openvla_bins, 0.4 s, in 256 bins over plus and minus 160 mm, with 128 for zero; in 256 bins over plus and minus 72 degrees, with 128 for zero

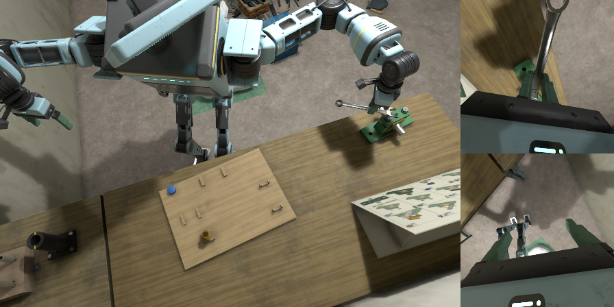R -590 -97 895, 8 42 90, -98 -11 14, 110. L 506 -162 965, 8 42 90, 29 -88 38, 18. Base. Camera 973, -8 -41 -91

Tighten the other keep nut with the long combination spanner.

128 128 128 128 128 128 255 145 118 132 123 99 65 19 128 128 128
